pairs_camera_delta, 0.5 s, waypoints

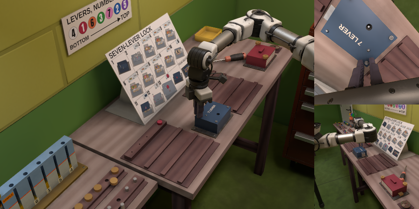R 149 30 1354, 5 81 59, 37 53 -76, 13. Base. Camera 882, -4 -81 -59

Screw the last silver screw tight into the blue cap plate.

position x=+0 y=+0 z=+0 rotation rx=-3.5 ry=-54.1 rz=-38.7 | base forward=+0 left=+0 turn_left=+0.0
